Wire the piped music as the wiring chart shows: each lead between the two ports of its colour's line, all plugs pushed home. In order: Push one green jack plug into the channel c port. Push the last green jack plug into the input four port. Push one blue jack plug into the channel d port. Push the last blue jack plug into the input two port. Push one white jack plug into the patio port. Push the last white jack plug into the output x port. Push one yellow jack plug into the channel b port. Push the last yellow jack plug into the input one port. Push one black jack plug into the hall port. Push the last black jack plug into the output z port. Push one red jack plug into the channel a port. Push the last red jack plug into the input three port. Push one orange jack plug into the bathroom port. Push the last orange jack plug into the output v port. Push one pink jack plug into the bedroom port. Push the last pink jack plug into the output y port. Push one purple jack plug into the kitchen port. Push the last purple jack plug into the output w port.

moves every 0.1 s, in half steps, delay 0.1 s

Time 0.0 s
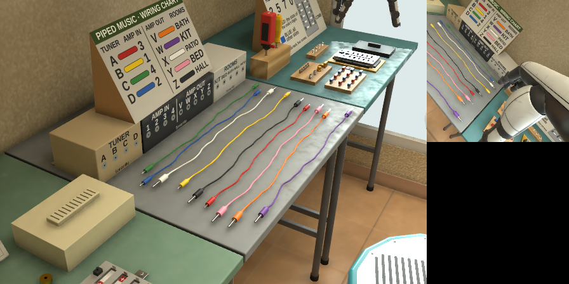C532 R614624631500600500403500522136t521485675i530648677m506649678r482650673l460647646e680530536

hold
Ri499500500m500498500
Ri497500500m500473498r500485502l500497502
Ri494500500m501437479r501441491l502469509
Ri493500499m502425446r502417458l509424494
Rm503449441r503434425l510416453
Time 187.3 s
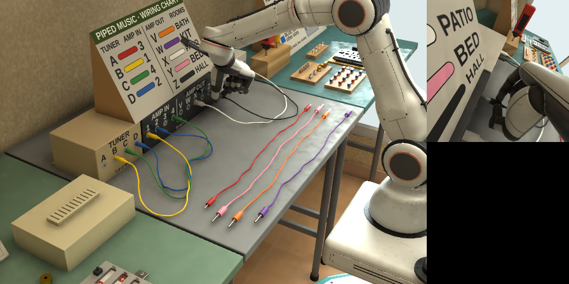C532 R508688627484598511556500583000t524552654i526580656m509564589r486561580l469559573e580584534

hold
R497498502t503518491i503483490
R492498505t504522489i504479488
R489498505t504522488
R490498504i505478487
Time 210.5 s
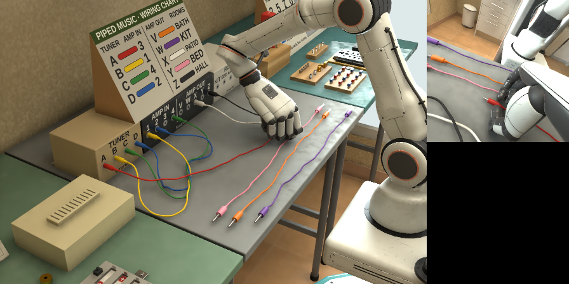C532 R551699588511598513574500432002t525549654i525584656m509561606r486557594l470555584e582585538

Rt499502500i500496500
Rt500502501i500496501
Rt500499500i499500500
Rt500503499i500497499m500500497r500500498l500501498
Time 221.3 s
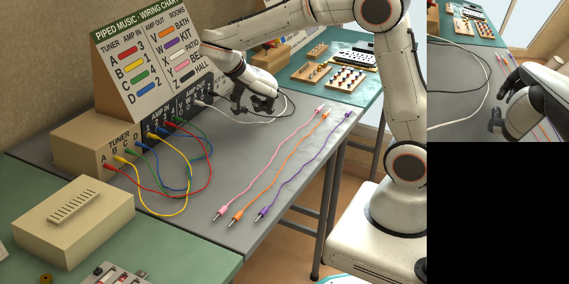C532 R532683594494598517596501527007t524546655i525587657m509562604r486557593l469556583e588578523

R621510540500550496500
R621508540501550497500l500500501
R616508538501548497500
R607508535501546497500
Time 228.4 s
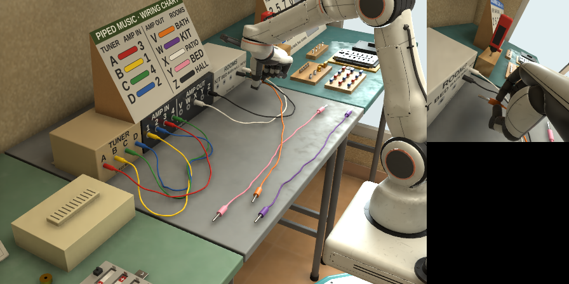C532 R539685648493597523554484583000t524551654i526581656m509564589r486561579l469559572e592580534

R453512527501504502500t501508496i501492496
R464504522t501509496i502491495
R476498515t501510496i502489495
R485498510t501511495i502488494
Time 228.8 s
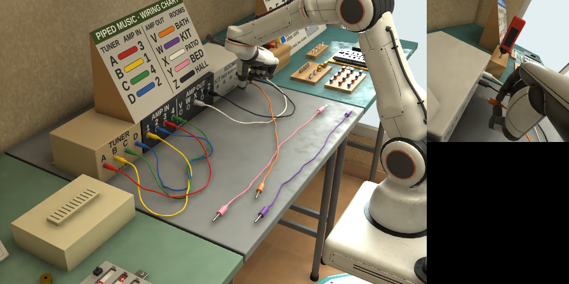C532 R529688654493597523556485581000t524552654i526580656m509564589r486561579l469559572e584586542

R488498507t502510496i502490495
R490498506t501506498i501494497
R494498501501500502500t501505498i501495497
hold
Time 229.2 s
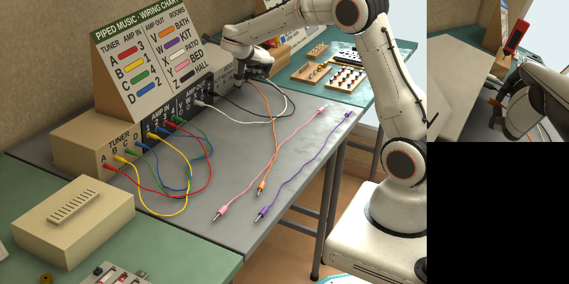C532 R527688655492597524556485581000t524551655i526580657m509564589r486561579l469559572e582587543

hold
hold
R497498502t501506497i501493497
R492496505t501510495i502490495m500500501l500500501
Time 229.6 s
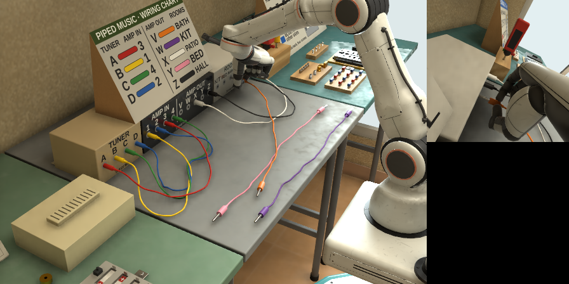C532 R527688655492597524556485581000t524551654i526580657m509564589r486561579l469559572e582587543

R490496506
R492494505t501511496i502489495
R493496504t502513494i503487493l501500500
R492498503t503515493i503485491m500500499
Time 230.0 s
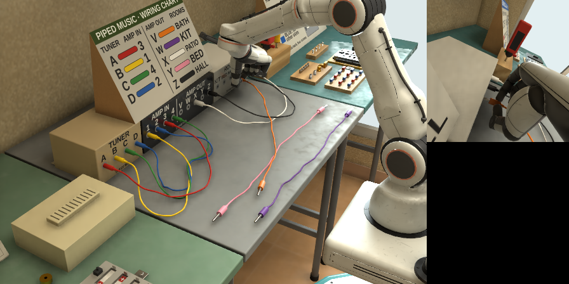C532 R525687657492597524557485581000t523552654i526580657m509564590r486561579l469559573e581588544

R494498501t503517492i503483490
Rt504519491i504481489
R498496501t504521489i504479487
Ri505478487
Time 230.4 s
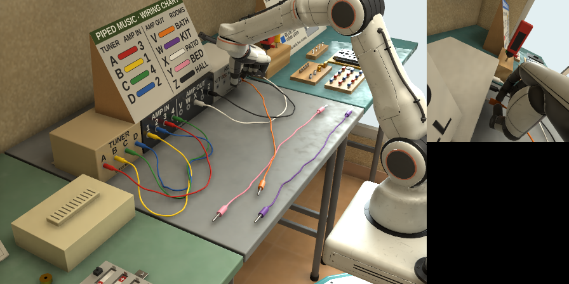C532 R524688657492597524556485581000t523553654i526580656m509564589r486561579l469559572e580589544

Rt503516492i503483491
Rt501506497i501494497
R501496497t500499500i500501500
Rt500499500i500501500
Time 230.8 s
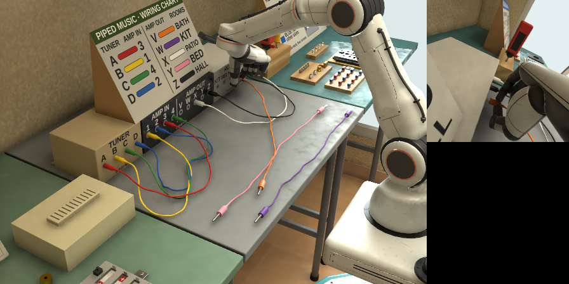C532 R524687657492597524556485581000t523552654i526580657m509564589r486561579l469559572e580589544

R503498498t500498500i500501500
R505498497t500498500i500501499
R507498496t500498500i500502499
R510498494
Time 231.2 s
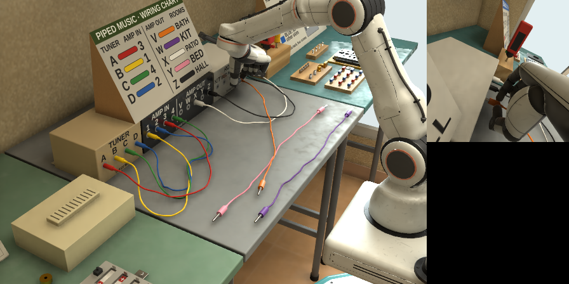C532 R524687657492597524556485581002t523550654i526583656m509564589r486561579l469559572e581588544

R515498493t501499500i500502500m500498506r500498505l501498503
R516498492496498500500m500497510l501496505
R515500493490496504500t501504500i500498500m499498515r500497513l501497511
R512498497482494509500t500505500i500496500
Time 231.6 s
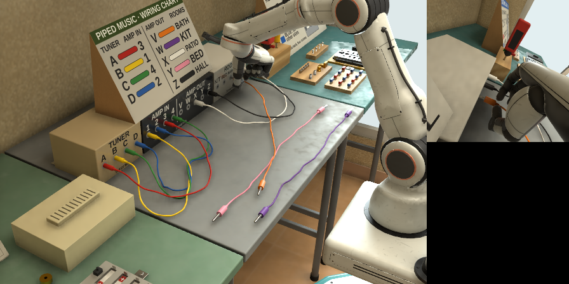C532 R527687655491597521555488582002t524550654i526584656m509561600r486558587l470555579e583587543

R512498497476492510500t500505500i500495500
R509496499484494508500t500503500i500495500
Rt500503500i500495500m500501501
Rt500503500i501495500
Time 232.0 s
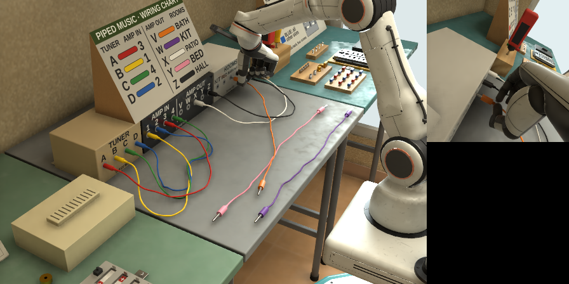C532 R528688654485598509553500585000t524554654i526580657m509561605r486557594l470556584e586586544

Rt500503500i501495500
R500496500t500504500i500495499
R498496501t500499500i500498499
R494496501t501502498i501497498m500500499r500500499
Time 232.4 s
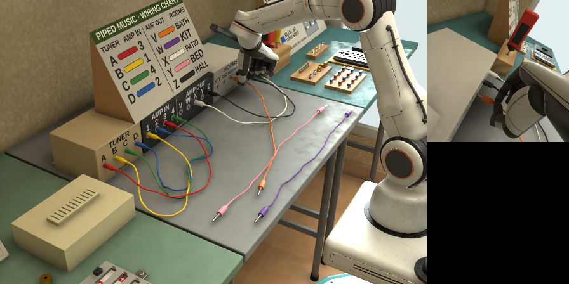C532 R528687654485598509553500585000t524557655i526576657m509561605r486557594l470556584e586586544

R489494505t501505497i501494497m500500496r500500496l500501497
R488494507t501508496i501492496m500500495l501501496
R488496507t502509496m500500495r500500496
R485498507m500500495r500500496l501501497
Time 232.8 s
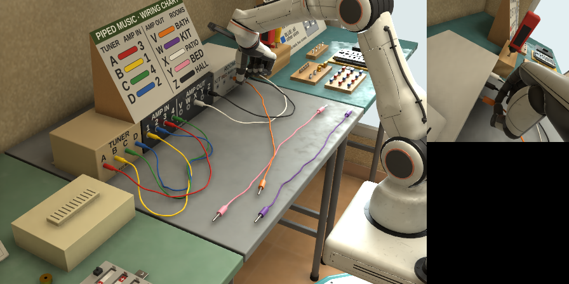C532 R526687656485598509553500585000t522556655i526576657m509562600r486557589l470556581e585587545

R484496508m500500496r500500496l501501497
R480496510m500500496r500501496l500501497
R480496510m500500496r500501496l500501497
Rm500500496r500501496l500501497
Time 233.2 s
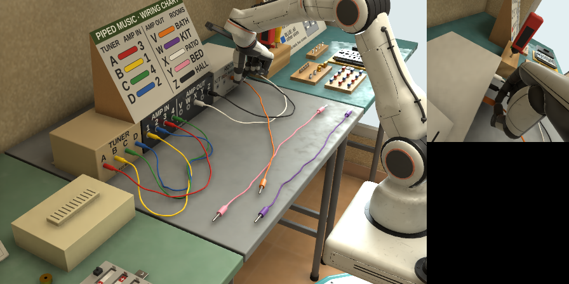C532 R524687657485598509553500585000t522556655i526576657m509562595r486558585l470558577e584588546

R493496504m500500496r499501496l500501497
hold
Rm500502498r499502498l500501498
Rt502506497i501494497m500501499
R496496500t501502499i501498499m500500501r500500501l501500500
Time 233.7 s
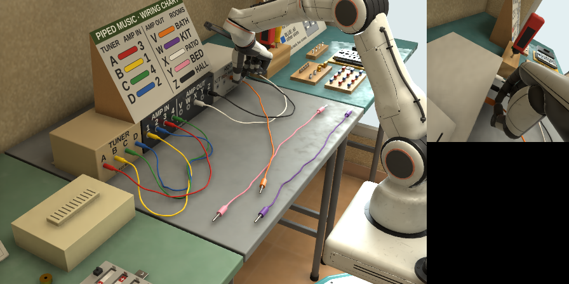C532 R524687657485598509553500585000t522556655i526576657m509563590r485560580l469560573e583589546

R499496498t500499500i500501500m500499501r500499501l500499501
R503496498t500498500m500499501
R507494496500498500500t500497500i500502500
R513480487t500497500i500503500l501500500
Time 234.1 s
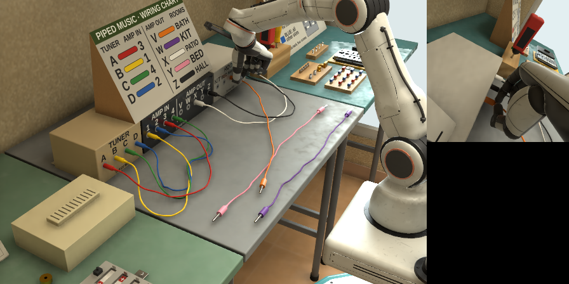C532 R524686657485598509552500585000t522554655i526577657m509562591r486559581l468559574e584588546

R519464474500494500500t501493500i499508500m500498504r500498504l501498505
R511462441502476499500t501493500i498509500m500500509r500498509l501499505
R496476411500460500500m500500509l500500505
R484492392499450498500t501498499i500502499m500500505r500500506l500500504
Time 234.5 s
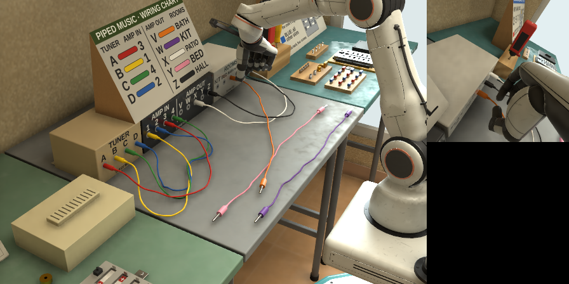C532 R526680645483598507538500593006t523547655i525587657m509561599r486557589l469558579e592580535

R480500385499444498500t501499500i500500499m500500503
R478504382500440500500m500500503r500500503l501500502
R478504382498440501500m500500503l501500502
R476506383497440499500m499501503l501499502
